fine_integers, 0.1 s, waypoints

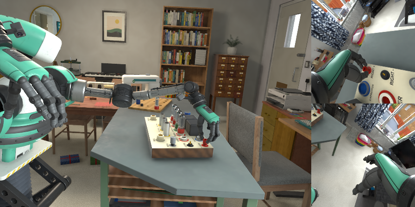R 344 -328 285, 1 0 -100, 100 0 1, 96, tips 15 -12 123, 21 106 124, 4 106 125, -13 107 122, -28 104 102. L 734 169 77, -1 -1 -100, -82 57 0, 15, tips 16 -30 124, 24 -60 125, 7 -59 124, -10 -40 60, -21 -40 54. Base. Camera 643 -729 433, -13 96 -24, 99 15 5
34354,-32814,28548,22164,22178,49,9600,1496,-1203,12306,2111,10565,12424,395,10633,12532,-1254,10668,12163,-2815,10436,10223,73373,16906,7720,14576,-27688,73,1456,1557,-3024,12389,2392,-6021,12517,655,-5939,12398,-958,-3963,6012,-2150,-3950,5379,0,0,0

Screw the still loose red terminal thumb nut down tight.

34343,-32787,28588,22215,22224,-13,9600,1492,-1200,12307,2112,10562,12425,393,10631,12533,-1256,10666,12164,-2816,10434,10224,73290,16942,7739,18917,-24919,-11,1774,1546,-3011,12402,2394,-6284,12517,658,-6292,12399,-960,-4017,5978,-2071,-3970,5365,59,7,0
